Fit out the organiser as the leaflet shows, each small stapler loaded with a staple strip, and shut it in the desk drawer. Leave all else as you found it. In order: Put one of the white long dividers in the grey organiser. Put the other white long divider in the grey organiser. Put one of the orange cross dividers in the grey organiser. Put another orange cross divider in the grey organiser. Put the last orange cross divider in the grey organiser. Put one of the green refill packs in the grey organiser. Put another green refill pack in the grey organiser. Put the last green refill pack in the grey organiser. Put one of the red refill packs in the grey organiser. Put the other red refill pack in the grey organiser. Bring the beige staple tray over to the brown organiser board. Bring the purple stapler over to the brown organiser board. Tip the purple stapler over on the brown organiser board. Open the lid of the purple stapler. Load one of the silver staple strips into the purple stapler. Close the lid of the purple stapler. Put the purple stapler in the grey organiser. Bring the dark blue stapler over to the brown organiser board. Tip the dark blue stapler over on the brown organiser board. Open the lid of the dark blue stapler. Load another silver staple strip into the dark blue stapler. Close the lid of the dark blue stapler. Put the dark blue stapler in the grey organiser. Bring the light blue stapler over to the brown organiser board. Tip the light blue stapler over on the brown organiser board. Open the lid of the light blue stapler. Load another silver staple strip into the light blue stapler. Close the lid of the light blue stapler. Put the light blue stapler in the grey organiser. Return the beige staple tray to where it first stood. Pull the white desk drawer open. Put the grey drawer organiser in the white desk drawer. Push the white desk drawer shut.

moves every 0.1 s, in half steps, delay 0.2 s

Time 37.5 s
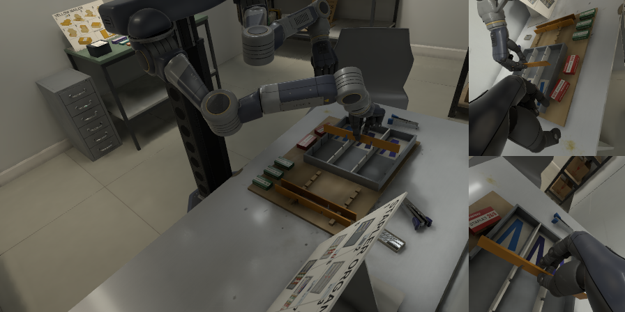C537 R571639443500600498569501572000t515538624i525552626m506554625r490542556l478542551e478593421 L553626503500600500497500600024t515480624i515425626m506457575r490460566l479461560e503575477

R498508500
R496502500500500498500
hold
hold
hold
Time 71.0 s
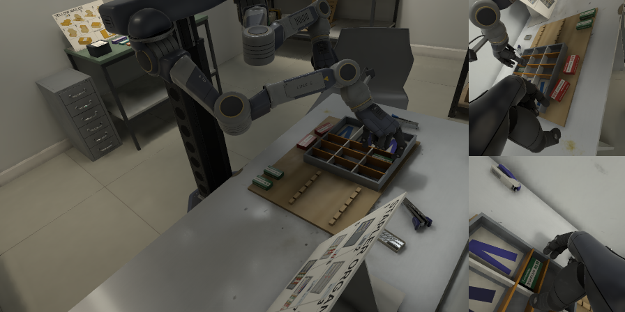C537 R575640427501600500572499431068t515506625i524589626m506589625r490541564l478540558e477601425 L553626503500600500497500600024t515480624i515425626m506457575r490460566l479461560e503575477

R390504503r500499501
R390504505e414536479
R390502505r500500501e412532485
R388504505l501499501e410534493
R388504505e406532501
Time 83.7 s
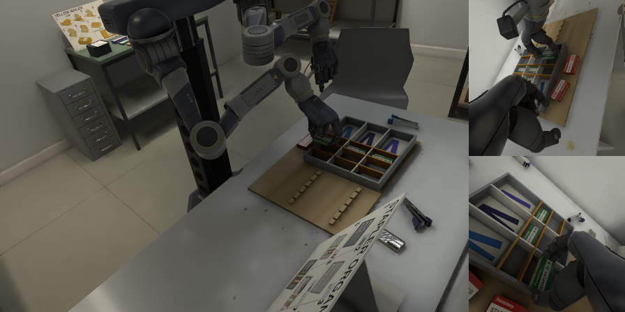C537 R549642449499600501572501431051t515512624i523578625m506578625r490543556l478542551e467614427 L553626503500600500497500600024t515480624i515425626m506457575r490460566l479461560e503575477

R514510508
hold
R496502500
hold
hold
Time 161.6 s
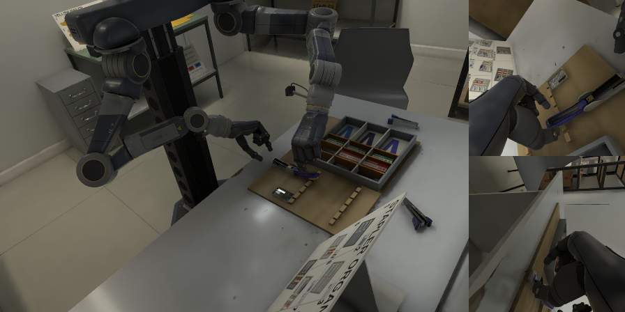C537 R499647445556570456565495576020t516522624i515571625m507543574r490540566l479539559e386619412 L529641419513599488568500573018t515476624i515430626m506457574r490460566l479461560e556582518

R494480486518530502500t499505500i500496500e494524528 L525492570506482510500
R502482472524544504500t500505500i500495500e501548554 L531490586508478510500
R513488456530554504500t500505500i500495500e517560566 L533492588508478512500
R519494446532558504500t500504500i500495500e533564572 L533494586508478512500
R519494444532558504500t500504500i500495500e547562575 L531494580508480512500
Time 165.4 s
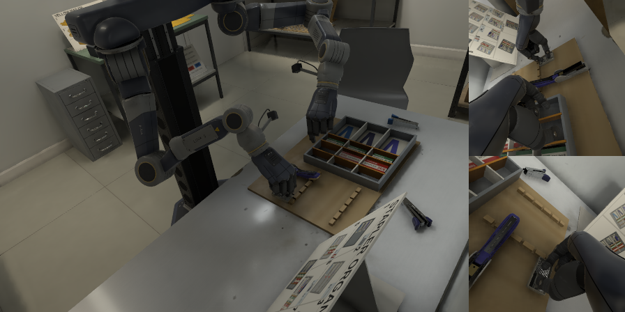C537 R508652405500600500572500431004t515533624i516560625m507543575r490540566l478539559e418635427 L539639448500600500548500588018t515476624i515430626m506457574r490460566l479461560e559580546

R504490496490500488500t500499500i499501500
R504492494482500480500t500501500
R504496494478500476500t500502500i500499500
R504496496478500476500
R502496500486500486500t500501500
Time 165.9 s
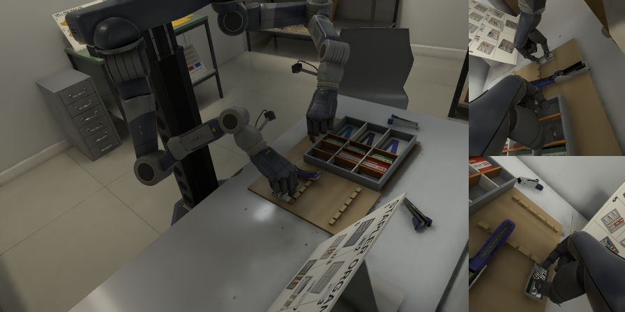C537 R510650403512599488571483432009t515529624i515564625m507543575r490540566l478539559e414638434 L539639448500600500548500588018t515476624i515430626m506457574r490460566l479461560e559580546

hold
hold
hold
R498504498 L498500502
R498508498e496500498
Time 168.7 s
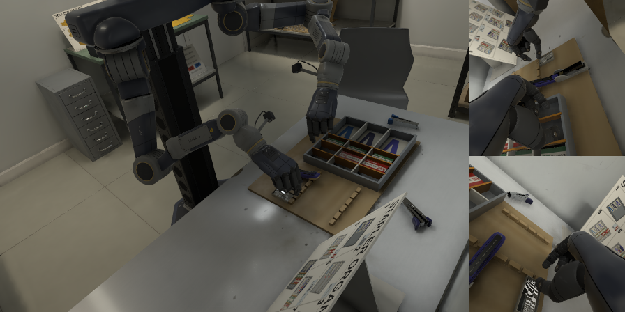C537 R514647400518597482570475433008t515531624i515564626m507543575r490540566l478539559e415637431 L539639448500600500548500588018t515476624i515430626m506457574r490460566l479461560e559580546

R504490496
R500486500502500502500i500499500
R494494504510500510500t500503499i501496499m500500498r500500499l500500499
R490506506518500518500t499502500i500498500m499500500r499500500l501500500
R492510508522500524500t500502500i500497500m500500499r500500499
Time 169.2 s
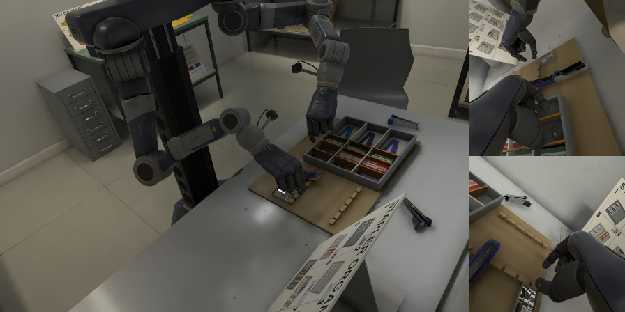C537 R515644399517597484570477433007t515531624i515563626m507543575r490540566l478539559e417635427 L539639448500600500548500588018t515476624i515430626m506457574r490460566l479461560e559580546

R492508508522500524500t500501500i500498500m500500498r500500498l500500499
R494504506512500514500t500500501i500501500m500501500r500500501l500500501
R496500502504500504500t500499500i500502500m500500501r500500501l500500501
hold
hold
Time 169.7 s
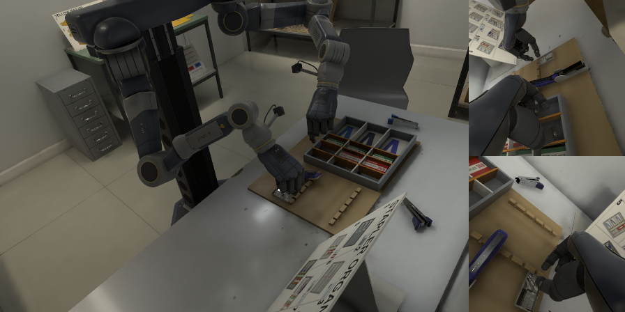C537 R513647401500600500572500431004t515533625i516560625m506544573r490540566l479539559e423631421 L539639448500600500548500588018t515476624i515430626m506457574r490460566l479461560e559580546

R492506504490500490500t500498500i500502500e474516518
R488514510480500480500
R486516512476500476500
R488512512478500476500
R492506508486500484500
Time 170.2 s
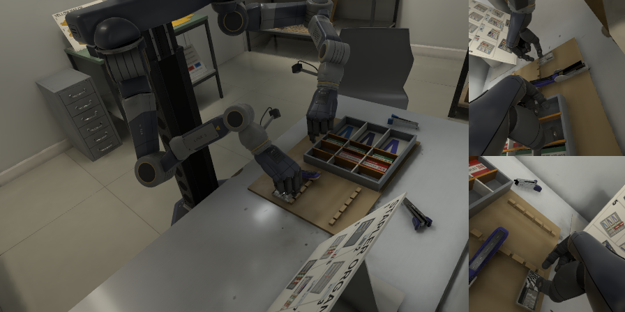C537 R512649402510599490572486432007t515531624i516563625m506543574r490540566l479539560e415637431 L539639448500600500548500588018t515476624i515430626m506457574r490460566l479461560e559580546

hold
hold
hold
R500502502
R500504502
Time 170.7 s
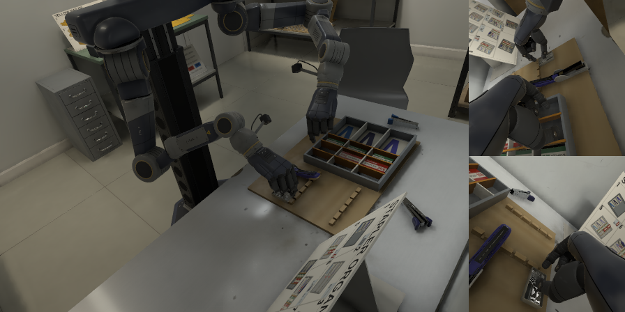C537 R511650403519597482570474433008t515530624i516563625m506543574r490540566l479539560e411640439 L539639448500600500548500588018t515476624i515430626m506457574r490460566l479461560e559580546

R500506502
R498508500
R500504500
R500502498
R502502496
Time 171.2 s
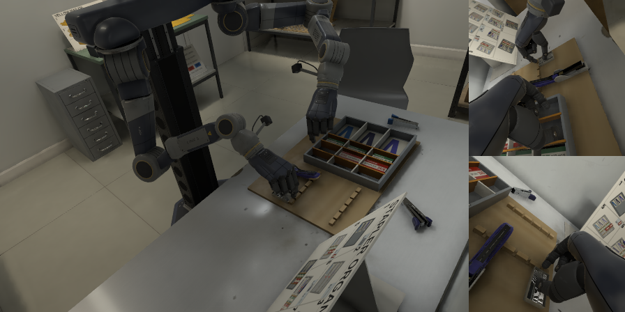C537 R511651403519597482570474433007t515531624i516563625m506543574r490540566l479539560e411640439 L539639448500600500548500588018t515476624i515430626m506457574r490460566l479461560e559580546

R502502496
hold
Rt500502500
hold
Rt500503500
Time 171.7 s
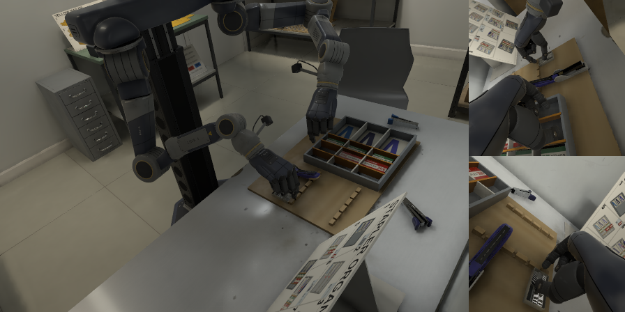C537 R512651403519597482570474433010t515529625i516563625m506543574r490540566l479539560e412640438 L539639448500600500548500588018t515476624i515430626m506457574r490460566l479461560e559580546

hold
R500504498
Rt500504499
Rt501504499
R500502498
R500498498t501505499
R500492498
R500488498t501506499
R500486498
R502486496t500507499
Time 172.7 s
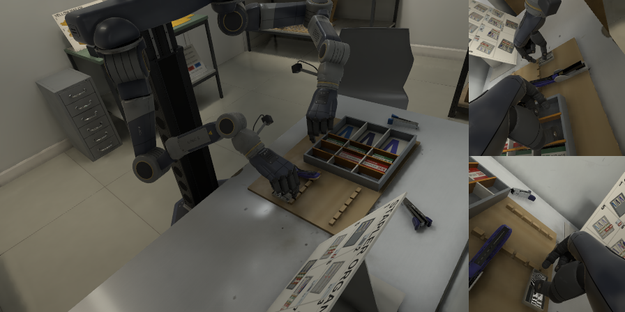C537 R512650402519597482570474433010t515528625i516563625m506543574r490540566l479539560e412640437 L539639448500600500548500588018t515476624i515430626m506457574r490460566l479461560e559580546

R504486494
R506488492t500507498
R508492490t501507498
R510494490
R510498490
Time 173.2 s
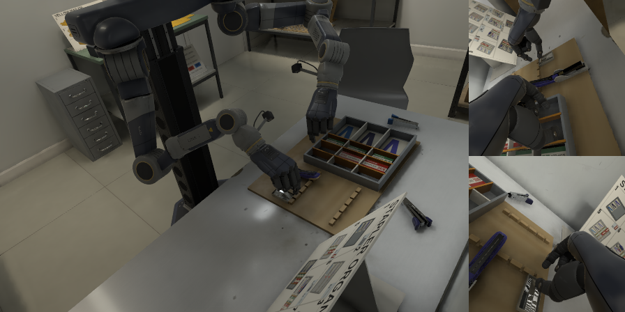C537 R513646401519597482570474433006t515533624i516563625m506543574r490540566l479539560e414638433 L539639448500600500548500588018t515476624i515430626m506457574r490460566l479461560e559580546

R508498490t500500501
R504492496t499496501
R500484500t499497501
R496488502506500506500t500501500i500497500l500500499e512486472
R494500504516500518500m500500498r500500498l500500498
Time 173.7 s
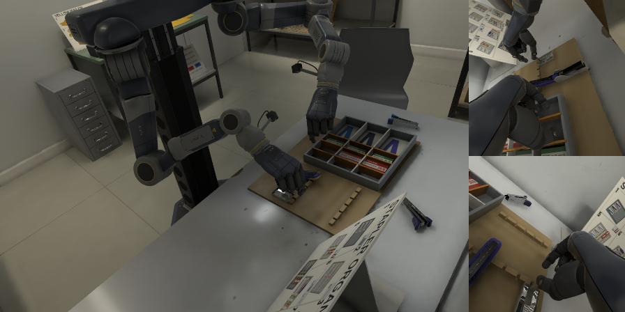C537 R515645399519597482570474433005t515533624i516563625m506543574r490540566l479539560e416637430 L539639448500600500548500588018t515476624i515430626m506457574r490460566l479461560e559580546

R492508506522498524500t500501500m499500500r500500499l501500500
R490508506522498524500t500497500i500501500m500500501r500500501l500500501
R492504506516500518500l500500501
hold
hold
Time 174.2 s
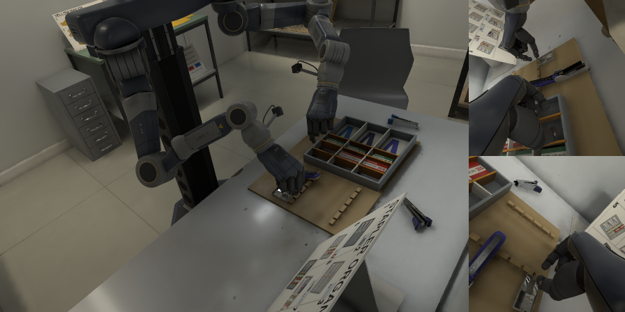C537 R513646401501600499573499431004t515533624i516561625m506543574r490540566l478539559e423631420 L539639448500600500548500588018t515476624i515430626m506457574r490460566l479461560e559580546

hold
R496508500
R496516500502500500500
R496518500
R494514500
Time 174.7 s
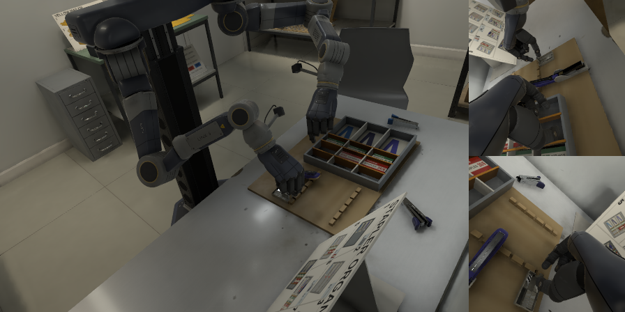C537 R512648401500600500573500431006t515532624i516562625m507543574r490540566l478539559e423631421 L539639448500600500548500588018t515476624i515430626m506457574r490460566l479461560e559580546

R496508500
R498502500
hold
Rt500503500i500496500
Rt500504500i500495500
Ri500495500
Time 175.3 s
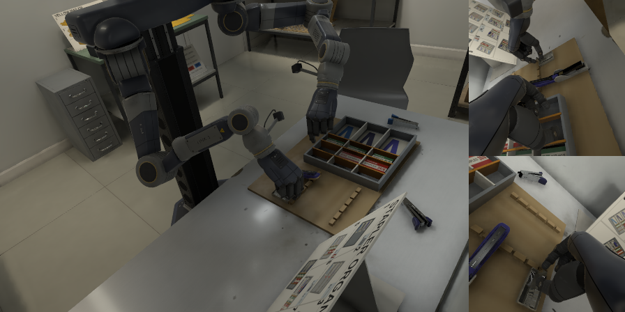C537 R512650401500600500573500431005t515532624i516561625m507543574r490540566l478539559e421632422 L539639448500600500548500588018t515476624i515430626m506457574r490460566l479461560e559580546

Rt500503500i501495500
Rt500503500i501495500
Ri501495500
Rt499500500i500498499
Rt500503499i500495498m500500498r500500498l500500499
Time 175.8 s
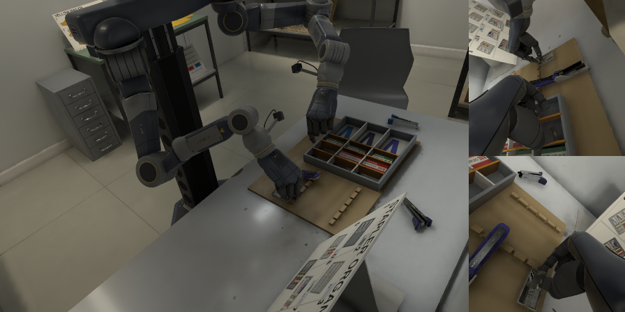C537 R512650401500600500573500431000t515537624i517554626m507543574r490540566l478539559e421632422 L539639448500600500548500588018t515476624i515430626m506457574r490460566l479461560e559580546

Ri500496498m500500497r500500497l501500497
Rt501507499i501497499m500500497r500500497
Rm500500497r500500497l501500498
Rm500500497l500501498
hold
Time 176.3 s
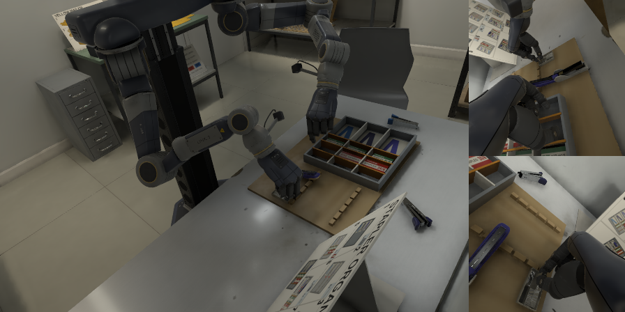C537 R512650401500600500573500431000t515535625i517550625m507543571r490540563l479539557e421632422 L539639448500600500548500588018t515476624i515430626m506457574r490460566l479461560e559580546

R498498502t501510497i500496499r500501499
R498488502t502515495i501492497m500500499r500501498l500500499
R498476504t503520493i502487495m500500497r500501498l500501498
R498468512496502498500t503517493i503484493r500500497
R498466526492502496500i503482493m500500497r499501497l500501498
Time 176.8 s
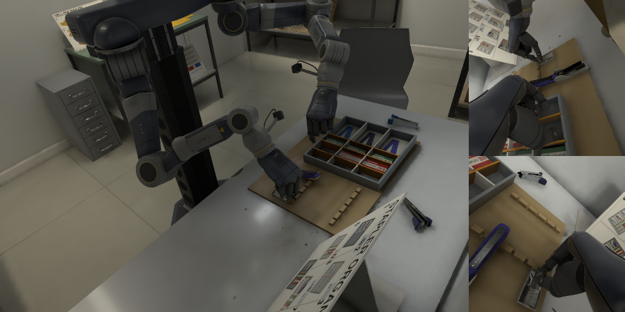C537 R512649401500600500573500431000t515538624i517553626m507544568r490541560l479540555e422632421 L539639448500600500548500588018t515476624i515430626m506457574r490460566l479461560e559580546

R497478550484502496500t502516494m500501497l500501498e504504508
R497492572478502494500e500514522
R497498580476502492500t504516495r500501498l500500499e500518532
R497500582476502492500
R497498580476500492500
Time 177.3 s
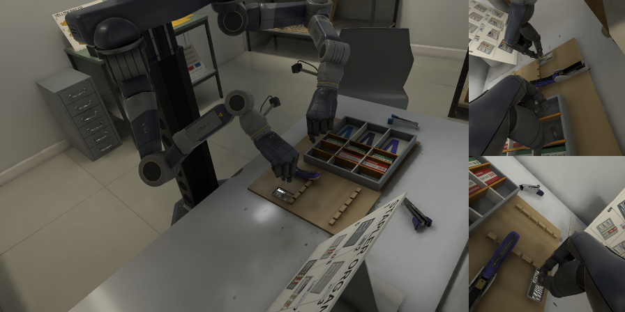C537 R512643413504599487571488431000t514538624i516552626m507544564r490542557l478542552e423634426 L539639448500600500548500588018t515476624i515430626m506457574r490460566l479461560e559580546

R497498578476500492500
R497500572478502492500
R497504562480502494500
R498508536
R498512512t505517494i503484494m500501499
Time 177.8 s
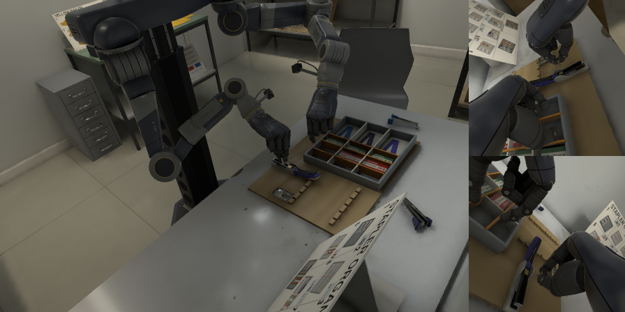C537 R512643434512593465568467435000t514538624i517552626m507545563r490543556l478542551e426637433 L539639448500600500548500588018t515476624i515430626m506457574r490460566l479461560e559580546

R498508500500500500500
hold
L498498500
hold
hold
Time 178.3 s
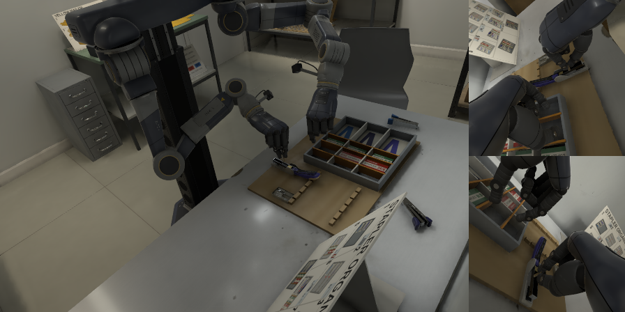C537 R512645436512592462568464436000t515538625i521551626m507545563r490543556l478542551e426637434 L539639448500600500548500588018t515476624i515430626m506457574r490460566l479461560e559580546

R498496500t504515494i498487494e504496492
Rt505514495i498488495
R498496500t505513496i499489496
Ri501492497
hold
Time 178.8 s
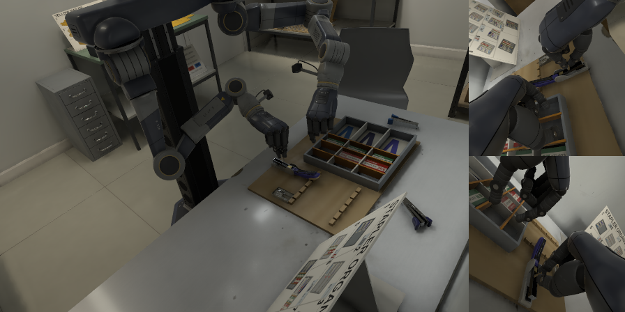C537 R512644436512592462568465436000t516537625i517551626m507546563r490543556l478542551e427637433 L539639448500600500548500588018t515476624i515430626m506457574r490460566l479461560e559580546

Rt503512496
hold
Rt502513496
R498500500500498502500
R498500500502492508500i501493498
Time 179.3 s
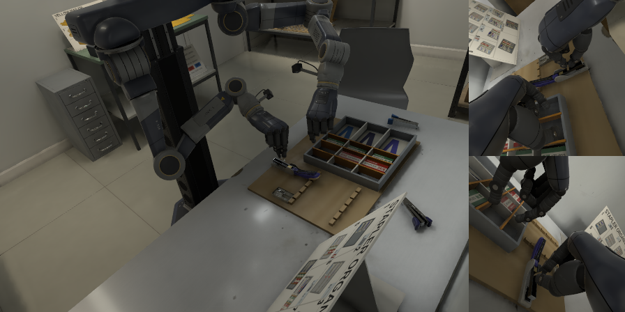C537 R512644436512592462568465436000t517536625i517551625m507545563r490543556l478542551e427637433 L539639448500600500548500588018t515476624i515430626m506457574r490460566l479461560e559580546

R500498496502486514500
R500496494504482518500
R500498496504482516500
R498500498500488510500
R498502500498496506500t501512496i501491497
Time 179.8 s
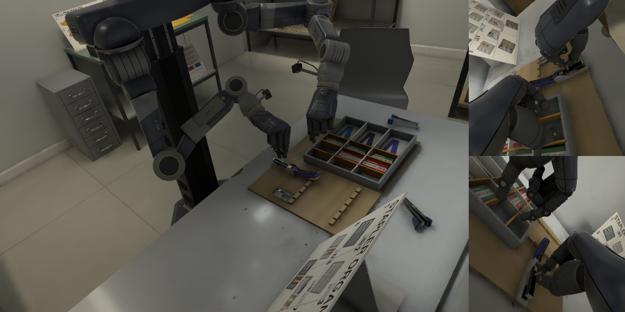C537 R512644436505594465579475444000t517538625i516552626m507545563r490543556l478542551e428635430 L539639448500600500548500588018t515476624i515430626m506457574r490460566l479461560e559580546

R498504502498500504500
R498504502498500504500
R500502502498500502500i502490497
R502502504
R500500504500500498500
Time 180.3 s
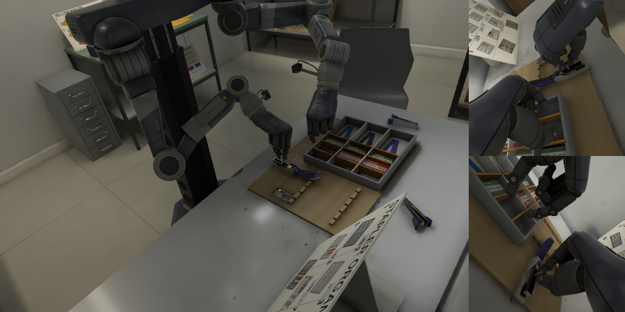C537 R512645436501593464582478447000t517538625i516553626m507545563r490543556l478542551e429635429 L539639448500600500548500588018t515476624i515430626m506457574r490460566l479461560e559580546

R498500500504500496500
R496500498508500492500
R494500496512502488500
R492502494516502484500
R490504494520502480500e446518527
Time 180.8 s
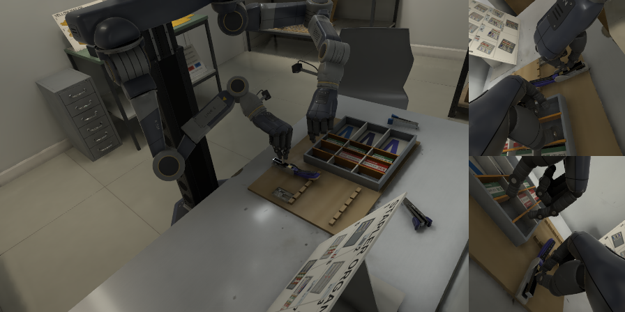C537 R512645436505594467581477446000t517538625i517553626m507545563r490543556l478542551e425636431 L539639448500600500548500588018t515476624i515430626m506457574r490460566l479461560e559580546

R488504494514502480500
R490504496508500484500
R494504500502500492500
R498504500
R500504498500500500500
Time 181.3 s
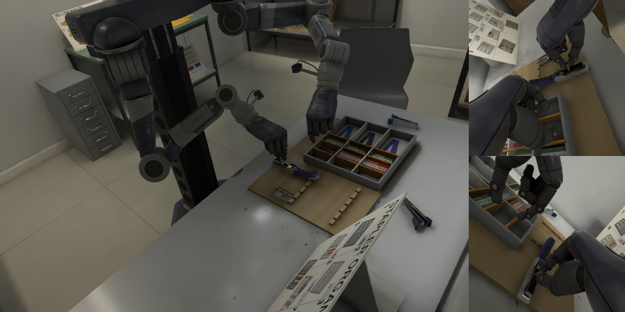C537 R511646435520596479576471442000t517539625i517553626m507545563r490543556l478542551e413641439 L539639448500600500548500588018t515476624i515430626m506457574r490460566l479461560e559580546

R498502498
hold
hold
R498504502494506504500
R500502504488512508500
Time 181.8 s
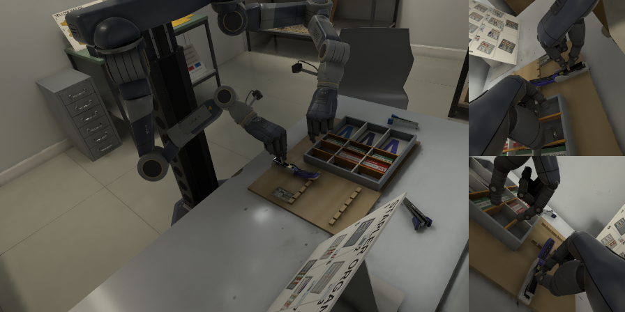C537 R511645435521595479576470442000t517538625i517553626m507545563r490543556l478542551e413641440 L539639448500600500548500588018t515476624i515430626m506457574r490460566l479461560e559580546

R502500504486514510500
R502500504486514512500
R504502506482508516500
R504502508480502518500
R502502506488500512500
